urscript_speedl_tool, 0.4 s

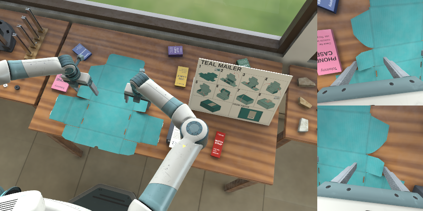R -111 1332 544, -12 99 3, 96 12 -26, 102. L -379 1332 613, 12 99 -4, 96 -12 -25, 102. Base. Camera 1368, 0 93 37, 100 0 0

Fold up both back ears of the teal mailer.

speedl(in_tool([-0.002, -0.072, -0.082, 0.36, 0.00, -0.01]), a=5) # right
rq_move(64) # right
speedl(in_tool([-0.001, 0.072, -0.081, -0.35, -0.02, 0.02]), a=5) # left
rq_move(63) # left
set_base([0.000, 0.000, 0.000])
